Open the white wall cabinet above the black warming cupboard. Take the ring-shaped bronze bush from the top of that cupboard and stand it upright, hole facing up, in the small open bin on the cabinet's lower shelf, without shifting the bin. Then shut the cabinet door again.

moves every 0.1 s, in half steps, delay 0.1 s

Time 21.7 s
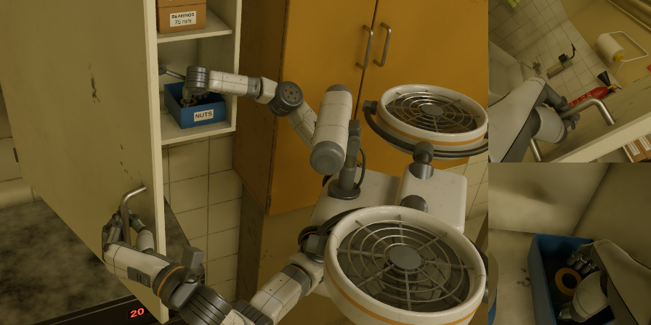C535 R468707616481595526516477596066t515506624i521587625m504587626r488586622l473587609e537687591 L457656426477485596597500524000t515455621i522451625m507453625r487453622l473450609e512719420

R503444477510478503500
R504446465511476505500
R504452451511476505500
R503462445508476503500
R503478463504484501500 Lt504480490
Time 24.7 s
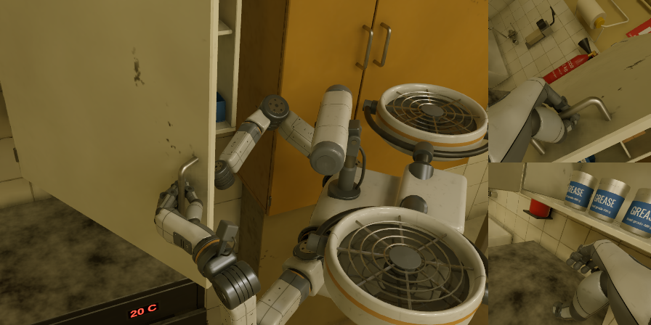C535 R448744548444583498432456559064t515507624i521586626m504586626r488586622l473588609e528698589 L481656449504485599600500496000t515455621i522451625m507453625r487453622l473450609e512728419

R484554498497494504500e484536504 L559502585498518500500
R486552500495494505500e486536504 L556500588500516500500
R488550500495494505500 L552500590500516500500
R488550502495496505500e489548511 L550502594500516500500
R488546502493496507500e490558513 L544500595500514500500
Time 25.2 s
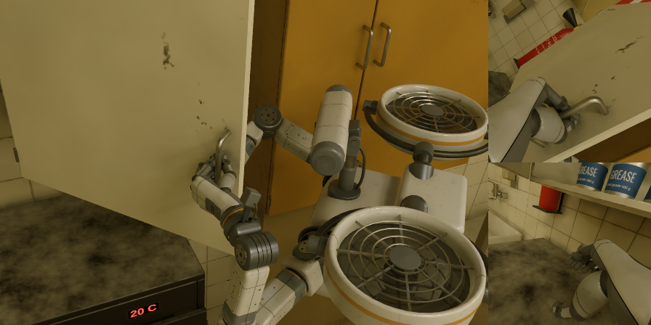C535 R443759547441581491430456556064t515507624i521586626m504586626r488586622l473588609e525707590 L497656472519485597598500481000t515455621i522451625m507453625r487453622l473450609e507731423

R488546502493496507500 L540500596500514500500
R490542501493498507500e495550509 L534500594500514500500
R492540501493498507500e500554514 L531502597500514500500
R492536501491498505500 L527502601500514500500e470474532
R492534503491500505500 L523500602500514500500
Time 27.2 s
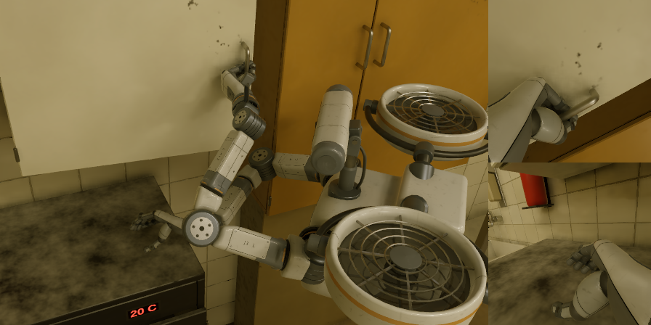C535 R438784548424558472444461573064t515507624i521586626m504586626r488586622l473588609e527747595 L510656577548486587588500452000t513456621i518450625m504453625r487453622l473450609e486710480

R500500500 L478500545500494500500t502495498i499507498m500502499
L483500539t504482492i498512494m501506497l500501500
R500498500 L488500532t505477490i497515493m501508496l500501500
L492500517i498516492
Lt506481492i500519491
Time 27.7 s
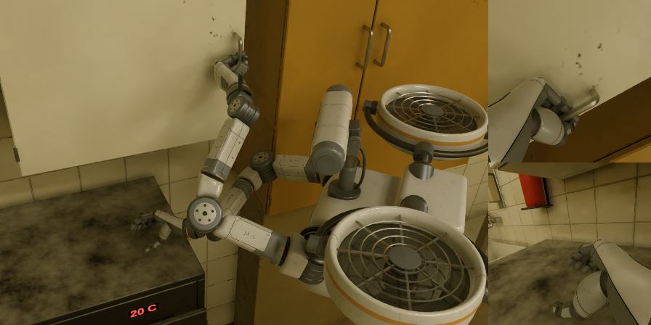C535 R438784548423558472444461573064t515507624i521586626m504586626r488586622l473588609e527749595 L505656590545486588589500455000t512457621i520452625m502453625r487453622l473450609e487708490

hold
Lt506480491i498518491
hold
hold
L500500498t503490496i498509496m501504498
L502500498t499500500i499500500m500499500
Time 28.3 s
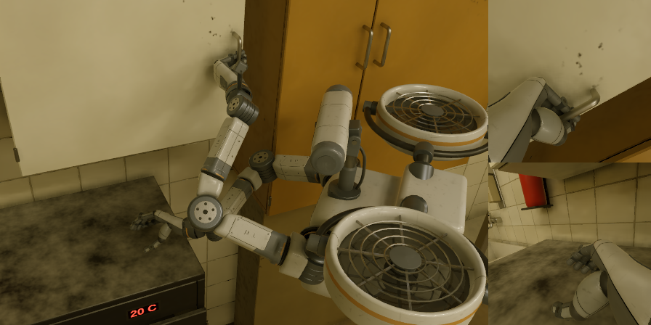C535 R438784548423558472444461573064t515507624i521586626m504586626r488586622l473588609e527749595 L505656590544486588589500455000t513457621i521453625m502454625r487453622l473450609e487709490

Lt500502500i500498500m500498500r500498500l500498500
Lt500504500i501494501m500496499r500495500l500495500
Lt501513502i500487500m499486500r499484500l499488501
Lt502528503i500473499m499477501r499475501l499477501
Lt502534503i500466498m500465502r499471501l500471501
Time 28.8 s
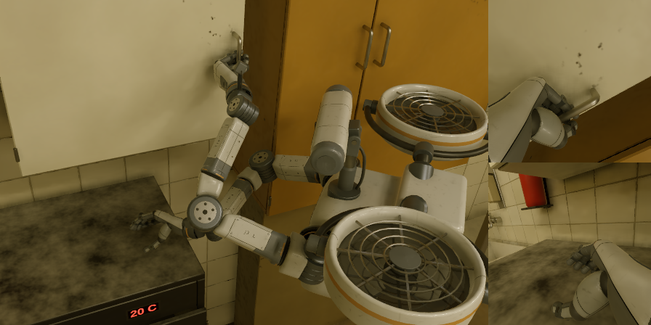C535 R438784548423558472444461573064t515507624i521586626m504586626r488586622l473588609e527749595 L505656590545486588589500455007t513466622i521444626m502444625r487443622l472441610e487709490

L496500501t502523502m501471501r499477500l500480500
L483504496t501509500i500487500m502474500r500481499l501486499
L470510490i500491501m502477499r501485498
L463512479m503477499r502487498l500496499
L464512468t500501500i501495500m503479499r502490498
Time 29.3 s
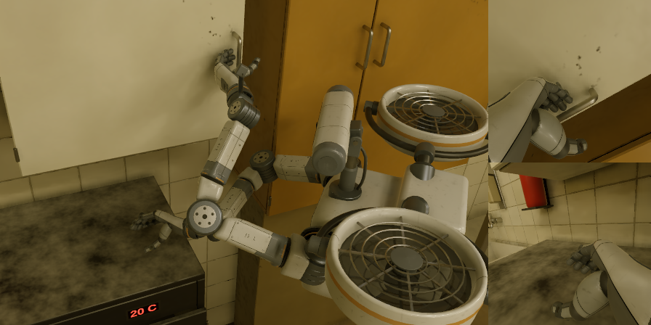C535 R438784548423558472444461573064t515507624i521586626m504586626r488586622l473588609e527749595 L504656584544486589589500455063t515492624i521412626m505416624r487411621l473412610e486710485

L466512458t500501500i500500499m502483499r501495499l500498499
L469510447i500502500m501491499r500504501l499497499e491518445
L471504433502498500500i500503500m498506501r499506502l499498499e494516436
L472502427502496500500m498512502l499498499e496520436
L475500431502494500500m498512502e500514439
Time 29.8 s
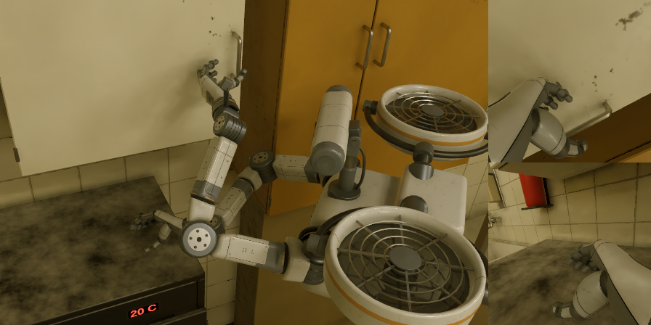C535 R438784548423558472444461573064t515507624i521586626m504586626r488586622l473588609e527749595 L495658569543485589590500457068t515493624i521413625m505407624r488412622l473415610e484715471

L478498442502494500500r500501500l500497499
L489498465l500497499
L496500488
hold
hold
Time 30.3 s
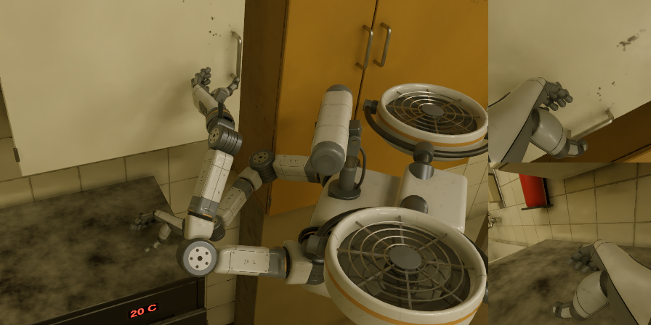C535 R438784548423558472444461573064t515507624i521586626m504586626r488586622l473588609e527749595 L492658561540484590591500459064t515493624i521414625m504413625r488413622l474416610e485717463

hold
hold
hold
hold
hold
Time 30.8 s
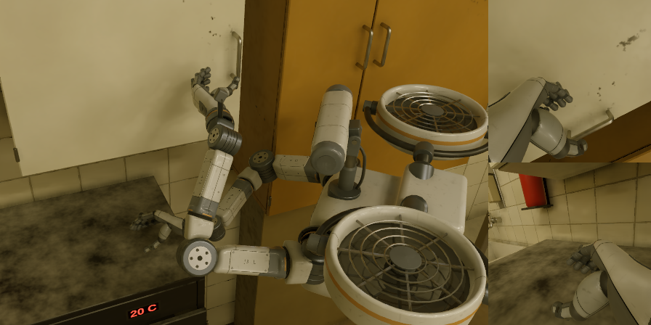C535 R438784548423558472444461573064t515507624i521586626m504586626r488586622l473588609e527749595 L492658561540484590591500459064t515493624i521414625m504413625r488413622l474416610e485717464

hold
hold
hold
hold
hold
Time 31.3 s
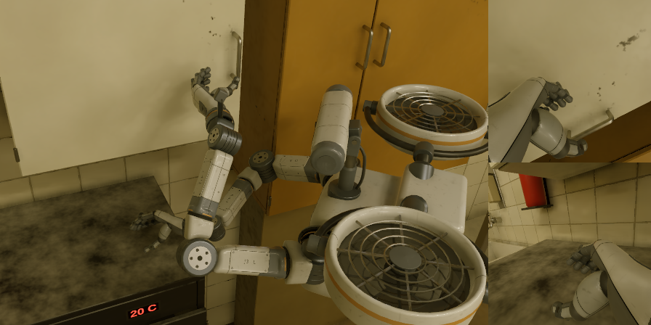C535 R438784548423558472444461573064t515507624i521586626m504586626r488586622l473588609e527749595 L492658561540484590591500459064t515493624i521414625m504413625r488413622l474416610e485717464

done
